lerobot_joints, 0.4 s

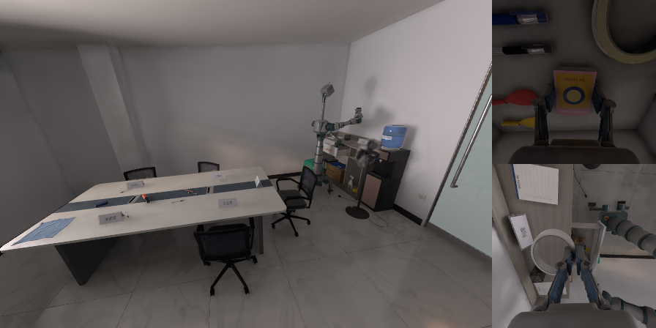R joints 111 35 -81 83 -74 112 -38, 502 -193 573, -1 1 -100, -100 0 1, 6. L joints 67 14 -115 71 75 -56 57, 459 64 4, 0 1 -100, -17 -99 -1, 59. Torso joints 479. Base. Camera -1889 -2509 1026, 19 91 -36, 97 -22 -6
{"right_j1.pos": 111.1, "right_j2.pos": 35.3, "right_j3.pos": -81.3, "right_j4.pos": 83.5, "right_j5.pos": -74.0, "right_j6.pos": 111.9, "right_j7.pos": -37.5, "right_grip.pos": 6, "left_j1.pos": 66.8, "left_j2.pos": 13.8, "left_j3.pos": -114.6, "left_j4.pos": 70.9, "left_j5.pos": 74.7, "left_j6.pos": -55.7, "left_j7.pos": 57.2, "left_grip.pos": 61, "t1.pos": 479.5, "forward.pos": 0.0, "left.pos": 0.0, "turn_left.pos": 0.0}

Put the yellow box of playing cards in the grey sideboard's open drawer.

{"right_j1.pos": 111.1, "right_j2.pos": 35.3, "right_j3.pos": -81.3, "right_j4.pos": 83.5, "right_j5.pos": -74.0, "right_j6.pos": 111.9, "right_j7.pos": -37.5, "right_grip.pos": 0, "left_j1.pos": 66.8, "left_j2.pos": 13.7, "left_j3.pos": -114.6, "left_j4.pos": 70.9, "left_j5.pos": 74.8, "left_j6.pos": -55.8, "left_j7.pos": 57.2, "left_grip.pos": 75, "t1.pos": 479.5, "forward.pos": 0.1, "left.pos": 0.0, "turn_left.pos": 0.0}
